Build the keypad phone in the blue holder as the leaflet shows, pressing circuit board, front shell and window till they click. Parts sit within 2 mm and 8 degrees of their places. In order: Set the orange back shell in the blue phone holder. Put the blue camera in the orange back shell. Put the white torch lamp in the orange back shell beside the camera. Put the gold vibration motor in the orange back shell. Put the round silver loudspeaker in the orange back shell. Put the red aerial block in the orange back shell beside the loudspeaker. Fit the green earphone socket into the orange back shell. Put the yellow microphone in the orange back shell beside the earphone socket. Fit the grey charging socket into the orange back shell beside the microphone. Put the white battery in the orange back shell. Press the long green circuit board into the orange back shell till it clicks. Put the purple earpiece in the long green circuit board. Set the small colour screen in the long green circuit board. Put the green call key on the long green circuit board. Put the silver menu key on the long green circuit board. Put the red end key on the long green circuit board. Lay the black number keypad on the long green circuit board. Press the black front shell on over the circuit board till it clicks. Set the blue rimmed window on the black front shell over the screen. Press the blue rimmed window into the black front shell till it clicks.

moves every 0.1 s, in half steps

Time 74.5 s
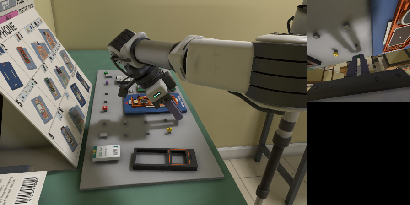C528 R522591395563578505493500600010e544530324

R506504499502500476500
R504504500501500486500
R502506500e494498505
R500508500500500498500e497482506
R500506500e499478506
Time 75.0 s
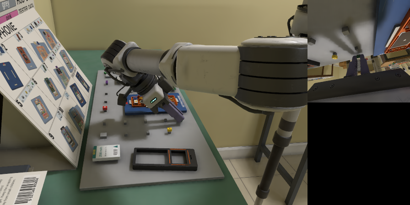C528 R523592395570572505493500600010e541531326

R500504500e498488504
Re500498500
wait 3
R500502500500500500512
hold
hold
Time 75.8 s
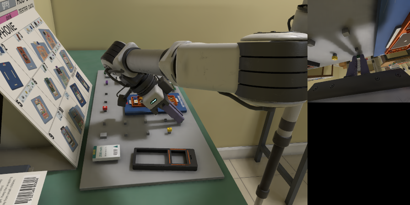C528 R523593395570572505493500600010e540530327

hold
hold
hold
hold
hold
R500492500
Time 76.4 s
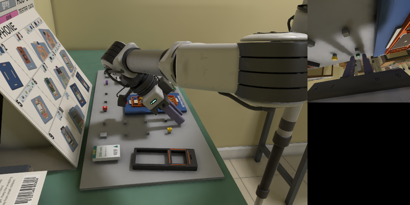C528 R523593395570572505493500600022e540530327

R500484500500500502500
R500480500500500516500
R502486500497500534500
R502494500496500561500
R500500500493500579500
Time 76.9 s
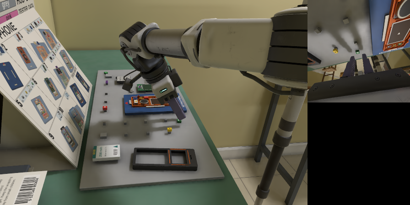C528 R523590395545589504493500600022e547522323

R500502500493500579500e583464460
R500502500496500569500e569498463
R498502500498500546500
R500500500498500526500
R500500500499500510500
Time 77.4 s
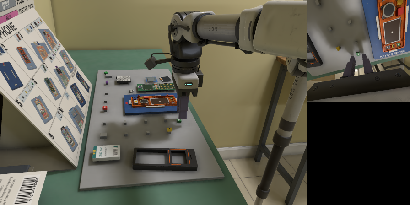C528 R523590395502600500492500600022e562517316

hold
hold
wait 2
R498504500
R498510498500500502500
R498516498
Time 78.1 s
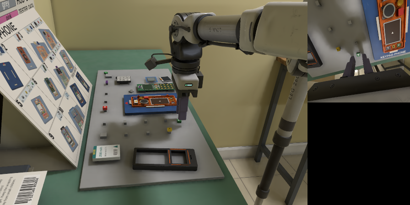C528 R522591395501600500492500600022e562517316

R500516498
R500512500
R500508500
R500506500
hold
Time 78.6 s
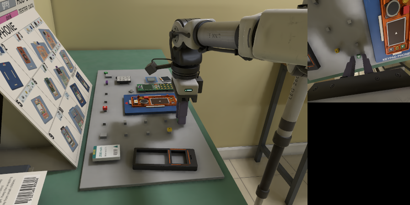C528 R522594395501600500492500600022e562519316

hold
R500500500500500500487
hold
hold
hold
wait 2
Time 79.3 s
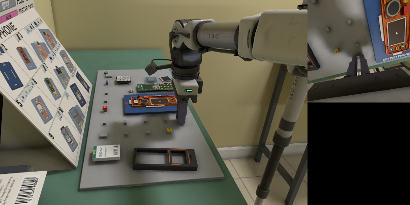C528 R522594395501600500492500600010e562519316

hold
R500500500500500500497
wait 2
R500492500
R500484502
R499470514
R497464530500498500500
R493466553500496500500e450494529
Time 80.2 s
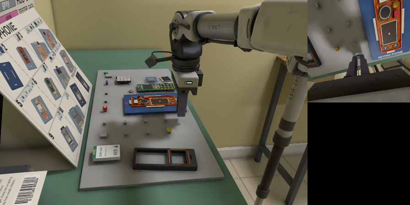C528 R522589398500600500492500600010e560516318

R491476571500496500500e422518542
R491490591500496498500e403518557
R489504599500494500500e402502571
R490512585500494500500
R492514565
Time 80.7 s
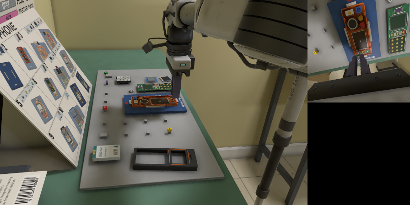C528 R520587419501600500487500599010e539517332

R496512541
R498508522500498500500
R499504508
hold
hold
hold
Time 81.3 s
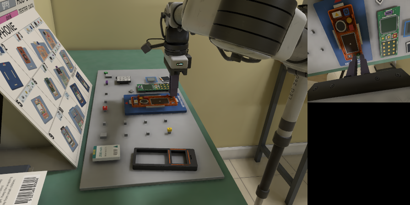C528 R519589425501600500486500599010e534517337

hold
R500506500
R498514500
R498514500
R500510500502498500500
hold
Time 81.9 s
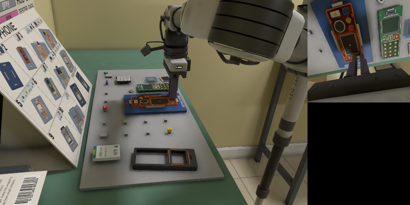C528 R519591425501600500486500599010e534518337

R500504500
hold
hold
R500500500
hold
hold
hold
R500500500500500500503
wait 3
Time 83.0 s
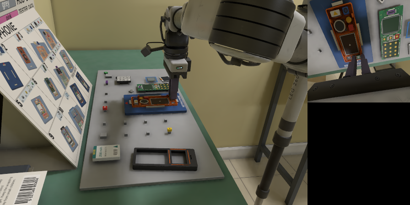C528 R519591425501600501485500599013e534518337

hold
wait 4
R500494500
R500486498500502500500
R499476488500514500500
R498470474500528500500
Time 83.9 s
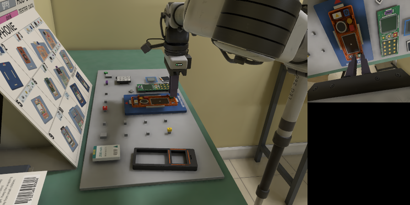C528 R519588423501600501492500600013e535517336

R496472454500546500500
R494478438498564500509
R493488422498582500500
R490496415500592502500
R489500409500596500500
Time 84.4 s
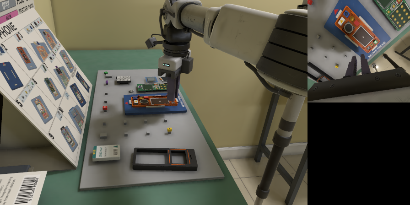C528 R517584405500600501553499585013e547523323

R489502407500598500500
R489508407498600500500
R492514410498596500500
R493520426498580500500
R495524444500560500500
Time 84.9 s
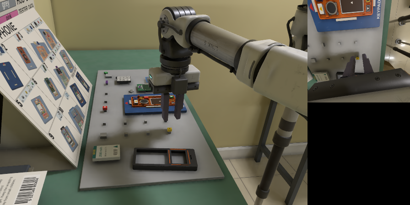C528 R515587384500600500597500524022e564536311

R495520466500538500500
R496512480498520500500
R499504492498508500500
hold
hold
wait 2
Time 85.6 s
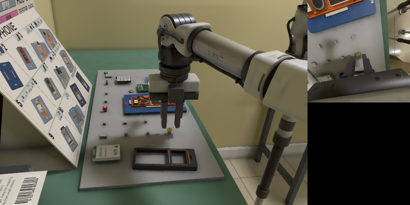C528 R514589381500600500599500510022e568539309

R500508500502496500500
R500516500502492500500
R500516500
R500510500
R500506500
